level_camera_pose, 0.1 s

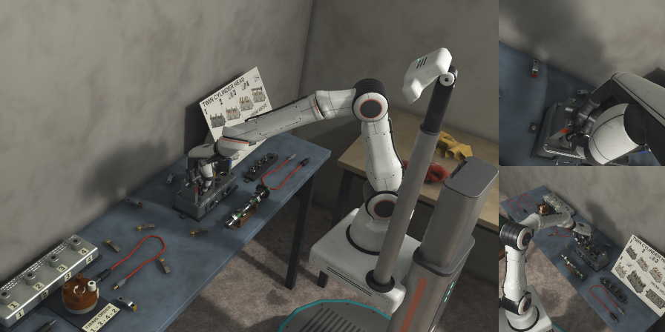R -61 1187 1501, 1 100 0, -66 0 75, 11, tips 22 49 176, 34 82 178, 9 82 177, -14 61 79, -31 59 72. Base. Camera 2146, 5 59 81, 100 -9 0
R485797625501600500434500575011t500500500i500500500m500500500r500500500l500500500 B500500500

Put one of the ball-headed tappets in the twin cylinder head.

R485798625501600500434500575000t500512496i499494497m500493497l501499500
